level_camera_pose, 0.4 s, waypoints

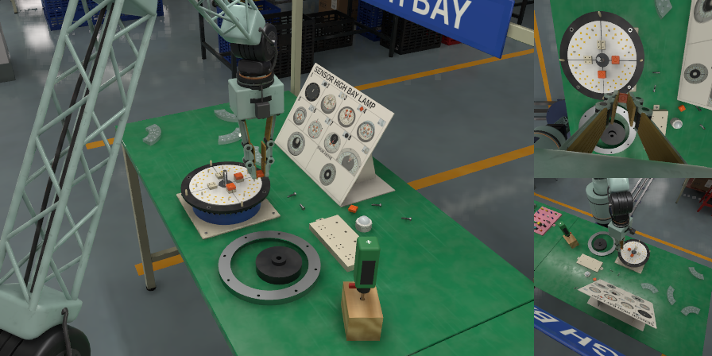R -26 747 1208, 2 100 -1, 95 -1 31, 21. Camera 913, 0 54 84, 100 1 0
R493687552502600499595499531021

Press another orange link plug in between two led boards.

R469683572500600499591500541000
